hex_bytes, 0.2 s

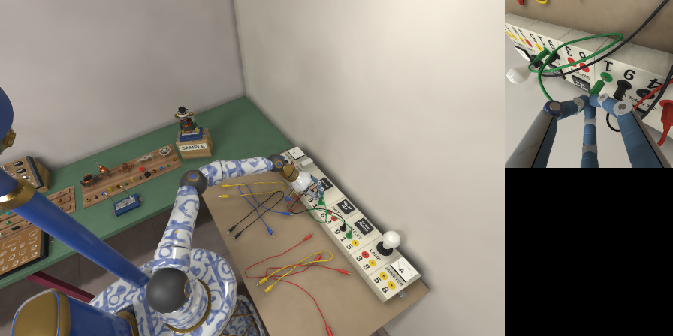R 194 927 607, 71 68 -19, 3 24 97, 0, tips 0 -7 146, 7 4 146, -6 6 147. Base. Camera 1052, -8 76 64, 99 10 0

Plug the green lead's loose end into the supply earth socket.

7FA80C805800800800FFF800800800800800800800800800800800800
